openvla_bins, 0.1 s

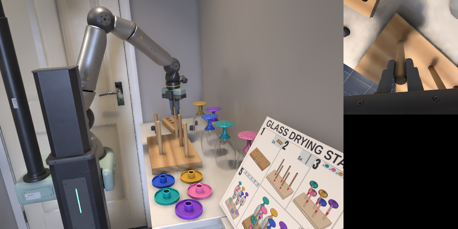R 17 -9 1198, 8 96 28, 81 11 -58, 15. Base. Camera 489, -8 -96 -28

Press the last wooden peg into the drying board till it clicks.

128 130 129 128 128 128 0 128 128 128
